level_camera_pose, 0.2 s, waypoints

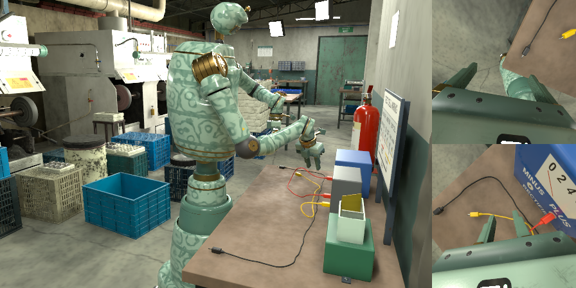R 428 435 1403, 31 90 29, 68 0 -73, 36. L 303 394 1664, 0 100 0, -16 0 -99, 110. Base. Camera 510, 0 23 97, 100 0 0
R607609601531590529568500427036 L576599666500600500484500401110 B500500500

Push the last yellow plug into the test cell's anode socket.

R606609603526591534579500439036
